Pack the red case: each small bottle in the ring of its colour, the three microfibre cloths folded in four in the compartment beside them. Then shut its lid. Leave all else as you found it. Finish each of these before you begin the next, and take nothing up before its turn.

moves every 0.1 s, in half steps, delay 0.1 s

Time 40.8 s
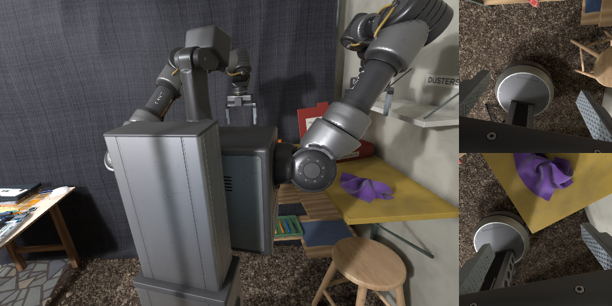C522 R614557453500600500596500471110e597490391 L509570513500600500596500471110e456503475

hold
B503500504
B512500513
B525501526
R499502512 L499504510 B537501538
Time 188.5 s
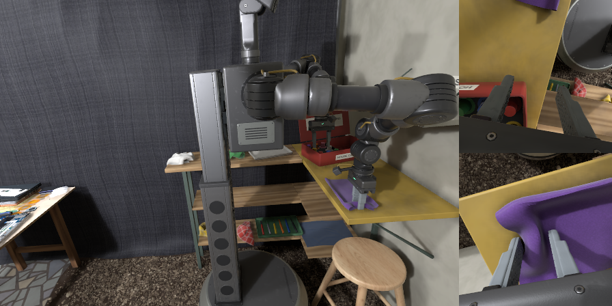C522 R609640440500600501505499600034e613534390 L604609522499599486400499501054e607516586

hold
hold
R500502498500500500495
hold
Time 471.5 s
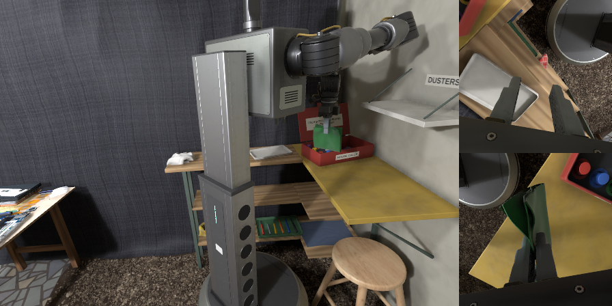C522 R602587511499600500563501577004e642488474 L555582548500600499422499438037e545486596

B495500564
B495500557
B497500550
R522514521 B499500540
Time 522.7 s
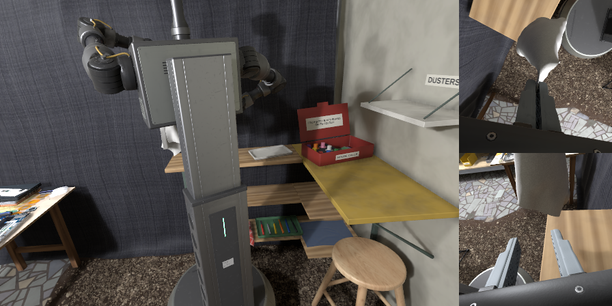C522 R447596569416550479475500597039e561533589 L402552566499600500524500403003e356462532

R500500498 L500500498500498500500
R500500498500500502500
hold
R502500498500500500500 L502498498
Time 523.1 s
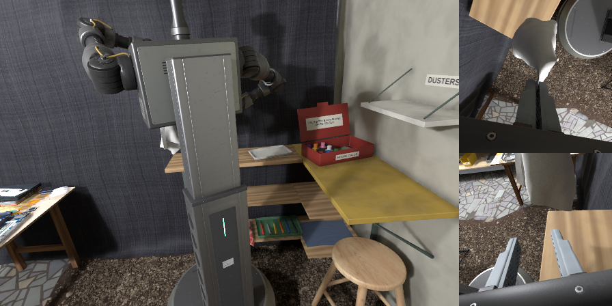C522 R447596570416550479475500597039e561533589 L402553567500600500525500403003e356462532

hold
hold
hold
R498500498 L498500496
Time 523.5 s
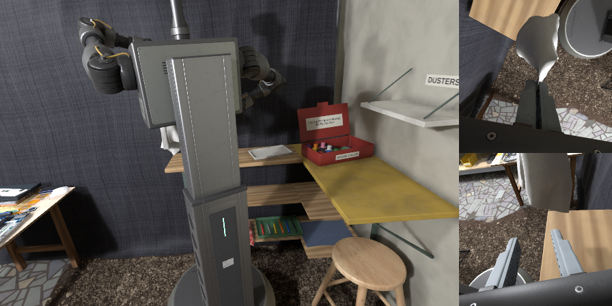C522 R447596570416550479475500597039e562533589 L402552567500600500525500403003e356462532

hold
hold
hold
hold
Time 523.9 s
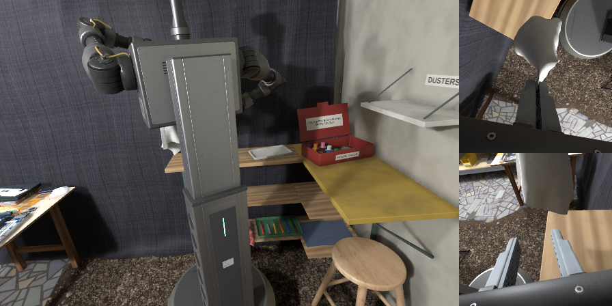C522 R447596570416550479475500597039e561533589 L402552566500600500525500403003e356462532

hold
hold
hold
hold
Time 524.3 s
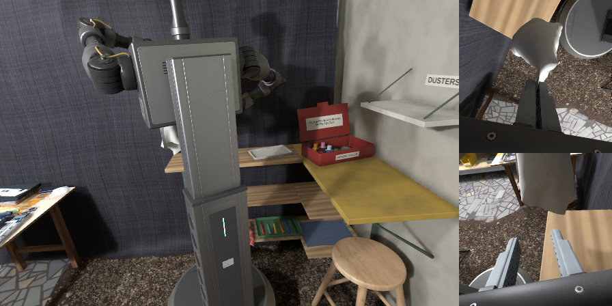C522 R447596570416550479475500597039e561533589 L402552566500600500525500403003e356462532

hold
hold
hold
hold
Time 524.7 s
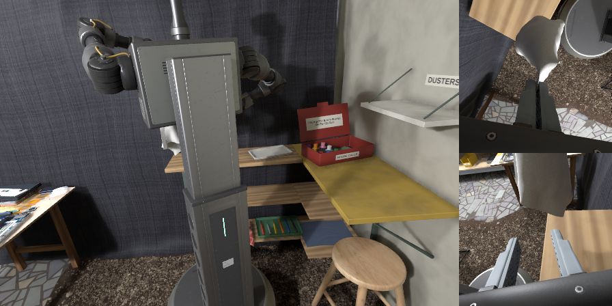C522 R447596570416550479475500597039e561533589 L402552566500600500525500403003e356462532

hold
hold
hold
hold
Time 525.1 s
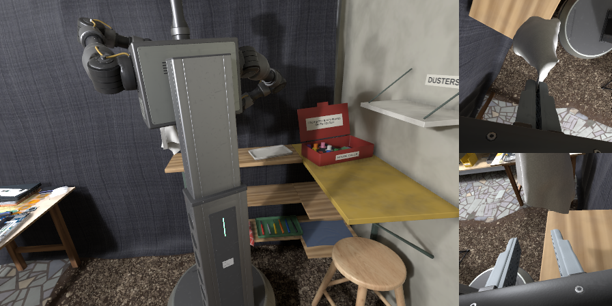C522 R447596570416550479475500597039e561533589 L402552566500600500525500403003e356462532

hold
hold
hold
hold
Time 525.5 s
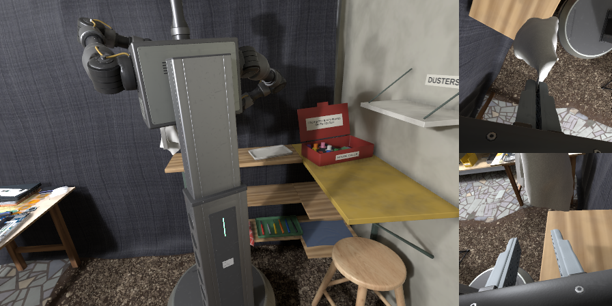C522 R447596570416550479475500597039e561533589 L402552566500600500525500403003e356462532

hold
hold
hold
hold
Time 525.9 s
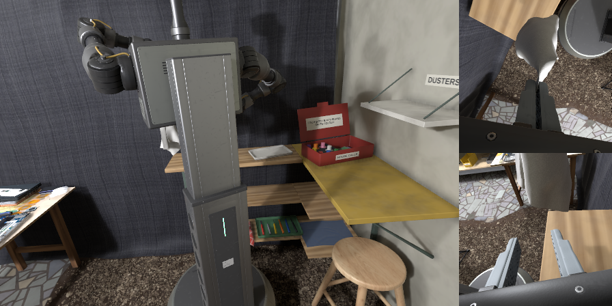C522 R447596570416550479475500597039e561533589 L402552566500600500525500403003e356462532

hold
hold
hold
hold
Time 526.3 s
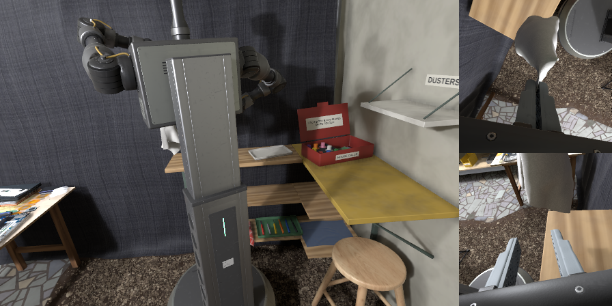C522 R447596570416550479475500597039e561533589 L402552566500600500525500403003e356462532

hold
hold
hold
hold
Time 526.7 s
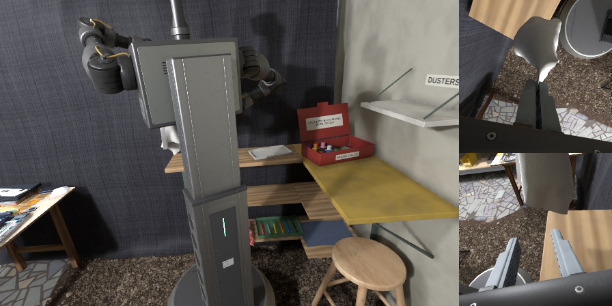C522 R447596570416550479475500597039e561533589 L402552566500600500525500403003e356462532

hold
hold
hold
hold
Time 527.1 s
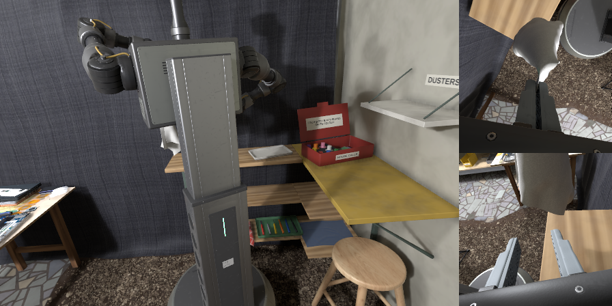C522 R447596570416550479475500597039e561533589 L402552566500600500525500403003e356462532

hold
hold
hold
hold
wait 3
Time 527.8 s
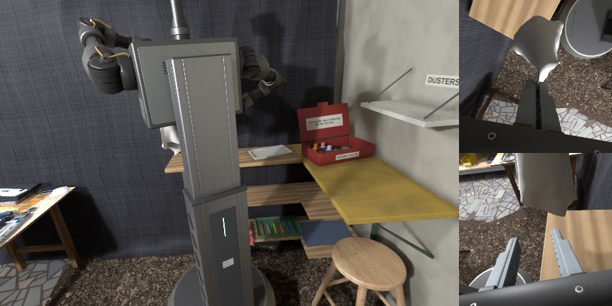C522 R447596570416550479475500597039e561533589 L402552566500600500525500403003e356462532

hold
hold
hold
hold
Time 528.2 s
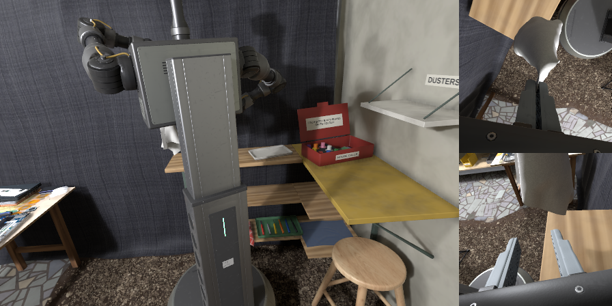C522 R447596570416550479475500597039e561533589 L402552566500600500525500403003e356462532

hold
hold
hold
hold
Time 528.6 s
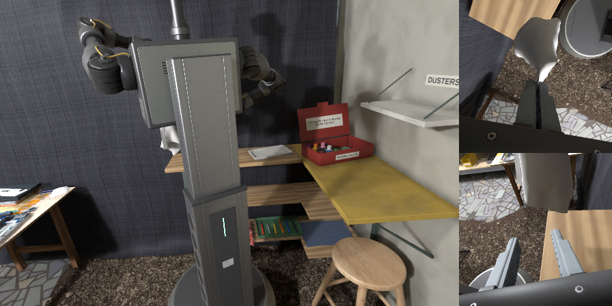C522 R447596570416550479475500597039e561533589 L402552566500600500525500403003e356462532

hold
hold
hold
hold
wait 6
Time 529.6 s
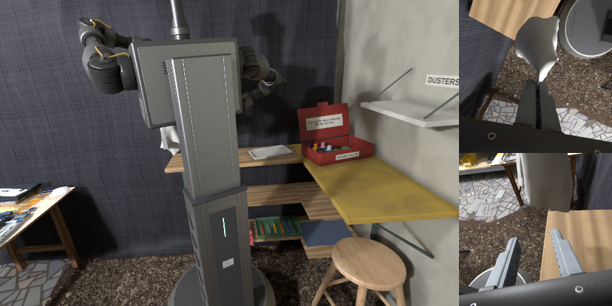C522 R447596570416550479475500597039e561533589 L402552566500600500525500403003e356462532

hold
hold
hold
hold
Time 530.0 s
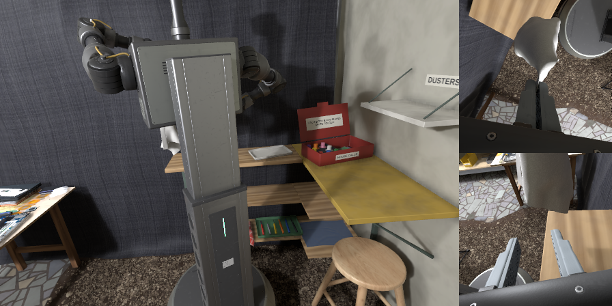C522 R447596570416550479475500597039e561533589 L402552566500600500525500403003e356462532

hold
hold
hold
hold
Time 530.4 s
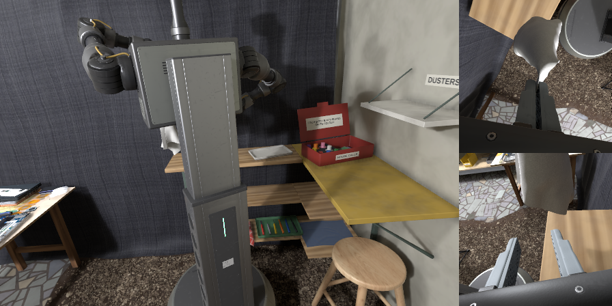C522 R447596570416550479475500597039e561533589 L402552566500600500525500403003e356462532

hold
hold
hold
hold
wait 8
